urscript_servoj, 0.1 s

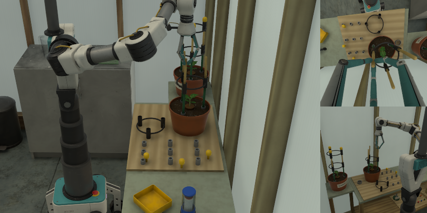R joints 112 31 -88 96 109 -101 20, 576 -91 1223, 1 -1 -100, 68 73 1, 6, tips 0 -10 198, 6 5 197, -9 5 198. Torso joints 424. Base. Camera 254 -1845 2074, 10 85 -52, 99 -11 0
servoj([1.9509, 0.5344, -1.5363, 1.6785, 1.8974, -1.7550, 0.3553])
rq_move(247)
set_thumb([0.000, -0.010, 0.198])
set_index([0.006, 0.005, 0.197])
set_middle([-0.009, 0.005, 0.198])
set_torso([0.424])
set_base([0.000, 0.000, 0.0000])

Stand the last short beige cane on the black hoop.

servoj([1.9257, 0.5445, -1.5477, 1.7023, 1.8784, -1.7328, 0.3607])
rq_move(234)
set_thumb([0.000, 0.006, 0.192])
set_index([-0.016, -0.008, 0.186])
set_middle([0.014, -0.007, 0.188])
